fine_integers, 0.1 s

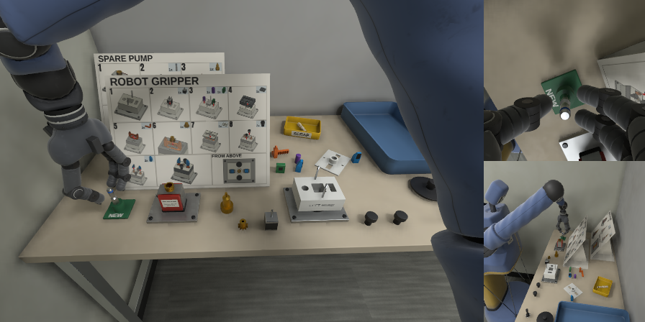R 538 264 76, 0 1 -100, 86 -50 -1, 26, tips 0 -25 177, 15 23 178, -15 23 178. Camera 140 -10 461, 77 -8 -64, -11 -99 0
53761,26404,7576,-27159,-15592,-80,2582,0,-2494,17707,1517,2331,17808,-1517,2345,17821

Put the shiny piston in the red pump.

53795,26430,7574,-27161,-15588,-75,1940,0,-1994,17807,1517,2371,17817,-1517,2047,17921
